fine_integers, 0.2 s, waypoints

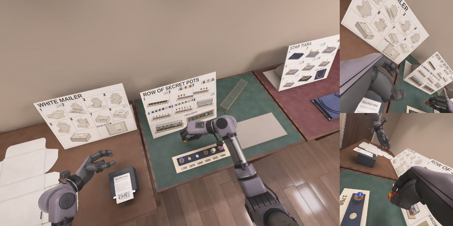R 467 -186 117, 1 34 -94, 45 84 31, 12, tips 15 34 124, 22 60 125, 5 60 125, -12 43 56, -28 41 51. L 456 178 198, 11 -96 -28, -83 -24 50, 48, tips 15 -16 125, 23 -78 125, 5 -79 125, -11 -40 66, -27 -37 59. Base. Head -17 60. Camera 223 -20 877, 47 -15 -87, -30 -96 0
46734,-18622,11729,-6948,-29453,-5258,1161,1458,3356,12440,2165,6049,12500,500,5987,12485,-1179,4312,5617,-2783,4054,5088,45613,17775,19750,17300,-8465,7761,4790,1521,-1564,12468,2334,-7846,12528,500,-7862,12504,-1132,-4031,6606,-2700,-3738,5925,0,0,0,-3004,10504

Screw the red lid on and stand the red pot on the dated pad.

42875,-20779,10168,-7475,-29834,-3280,0,1658,4656,12040,2170,5398,12287,500,5241,12145,-1166,4316,5610,-2761,4062,5082,41167,17724,21315,17456,-10463,8339,4803,1532,-1573,12467,2368,-7852,12528,500,-7868,12500,-1134,-4030,6616,-2734,-3769,5896,-3,-10,0,-3000,10505
